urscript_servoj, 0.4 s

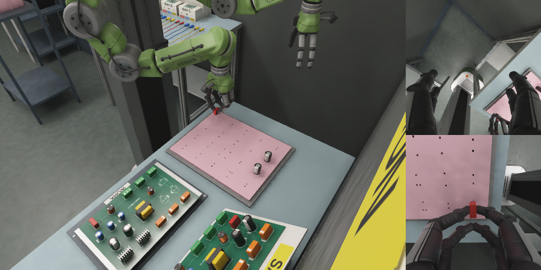R joints -40 -17 33 93 126 140 -18, 337 17 49, 0 0 -100, -100 -7 0, 5, tips 18 -11 145, 18 10 146, -18 4 145, -18 -5 145. L joints 14 -16 76 58 105 165 -139, 473 295 191, 0 0 -100, 64 -77 0, 126, tips 18 74 147, 18 -74 147, -18 -74 147, -18 74 147. Torso joints 825. Base. Camera 829 -576 682, -49 50 -71, 73 68 -3
servoj([-0.6961, -0.3005, 0.5834, 1.6279, 2.1927, 2.4512, -0.3183]) # right
rq_move(245) # right
set_thumb([0.018, -0.011, 0.145]) # right
set_index([0.018, 0.010, 0.146]) # right
set_middle([-0.018, 0.004, 0.145]) # right
set_ring([-0.018, -0.005, 0.145]) # right
servoj([0.2438, -0.2837, 1.3305, 1.0188, 1.8355, 2.8744, -2.4238]) # left
rq_move(0) # left
set_thumb([0.018, 0.074, 0.147]) # left
set_index([0.018, -0.074, 0.147]) # left
set_middle([-0.018, -0.074, 0.147]) # left
set_ring([-0.018, 0.074, 0.147]) # left
set_torso([0.825])
set_base([0.000, 0.000, 0.0000])

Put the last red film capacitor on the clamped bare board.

servoj([-0.4444, -0.4654, 0.7363, 1.6833, 2.1156, 2.5515, -0.6471]) # right
rq_move(255) # right
set_thumb([0.018, 0.019, 0.126]) # right
set_index([0.018, -0.033, 0.113]) # right
set_middle([-0.018, -0.038, 0.110]) # right
set_ring([-0.018, 0.036, 0.111]) # right
servoj([0.2439, -0.2828, 1.3297, 1.0187, 1.8357, 2.8740, -2.4237]) # left
set_base([0.000, 0.000, -0.0001])
